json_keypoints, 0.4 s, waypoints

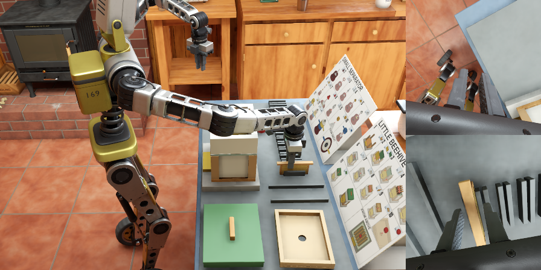R 566 -363 881, 0 0 -100, 34 94 0, 30. L 400 160 1053, 0 0 -100, 50 -86 0, 18. Base. Camera -65 -1314 1877, 24 75 -61, 95 -32 -4
{"right": {"points": [566.6, -362.3, 1001.0, 557.8, -386.5, 881.1, 574.8, -339.2, 880.9]}, "left": {"points": [400.6, 160.1, 1173.2, 409.9, 143.5, 1053.2, 390.8, 176.4, 1053.2]}, "base": [0.0, 0.0, 0.000]}

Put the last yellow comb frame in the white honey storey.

{"right": {"points": [566.4, -362.0, 999.0, 560.7, -377.7, 879.1, 571.6, -347.4, 879.0]}, "left": {"points": [400.5, 160.0, 1173.2, 409.8, 143.5, 1053.2, 390.7, 176.4, 1053.2]}, "base": [0.0, 0.1, 0.000]}
